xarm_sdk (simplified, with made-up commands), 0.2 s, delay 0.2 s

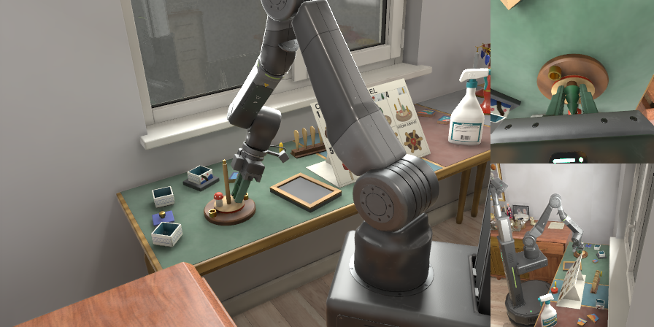R 481 -201 44, 34 25 -91, -60 80 -1, 25. Base. Camera 30 753 645, 36 -83 -43, -93 -36 -9
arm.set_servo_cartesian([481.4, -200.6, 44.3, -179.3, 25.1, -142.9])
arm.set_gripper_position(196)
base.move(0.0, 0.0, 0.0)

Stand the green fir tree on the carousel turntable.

arm.set_servo_cartesian([481.2, -200.6, 43.7, -179.2, 24.6, -142.8])
arm.set_gripper_position(312)
base.move(-0.1, 0.1, 0.0)
